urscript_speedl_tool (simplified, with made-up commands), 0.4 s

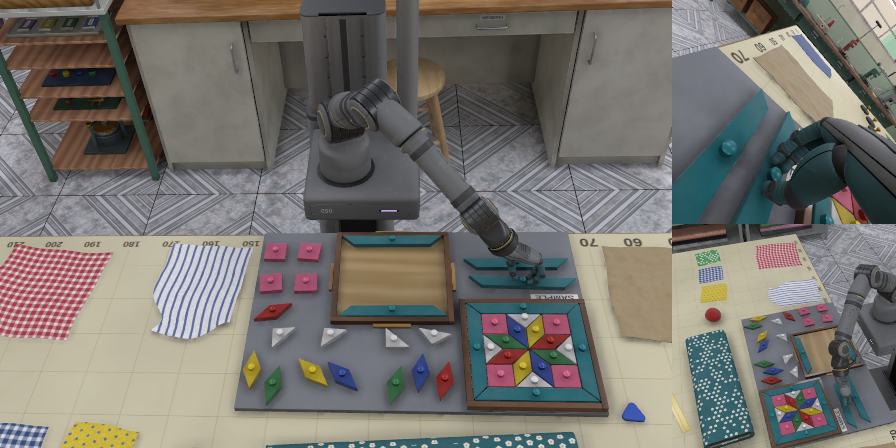R 325 1234 1038, 0 100 0, 98 0 -19, 18, tips 12 24 104, 20 54 105, 5 54 105. Base. Camera 1270, -5 71 70, 100 7 0

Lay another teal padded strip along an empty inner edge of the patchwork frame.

speedl(in_tool([0.000, 0.000, 0.000, 0.00, 0.00, 0.00]), a=5)
rq_move(242)
set_thumb([0.000, 0.015, 0.000])
set_index([0.000, -0.019, 0.000])
set_middle([0.000, -0.016, 0.000])
set_base([0.000, 0.000, 0.000])
